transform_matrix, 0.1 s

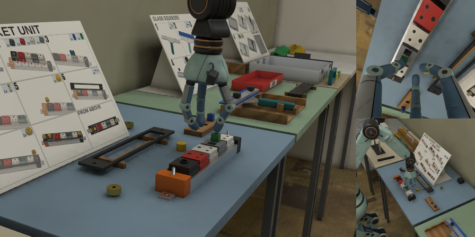R 391 -127 879, 0 0 -100, 100 1 0, 30, tips 0 -34 147, 15 9 146, -15 9 146. Base. Camera 28 750 1145, 42 -87 -26, -89 -45 6
matrix: -0.009 1.000 0.003 0.391 1.000 0.009 0.004 -0.127 0.004 0.003 -1.000 0.879; gripper: 0.030; thumb: 0.000 -0.034 0.147; index: 0.015 0.009 0.146; middle: -0.015 0.009 0.146
base: 0.000 0.000 0.000

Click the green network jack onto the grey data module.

matrix: -0.009 1.000 0.000 0.394 1.000 0.009 -0.002 -0.129 -0.002 0.000 -1.000 0.873
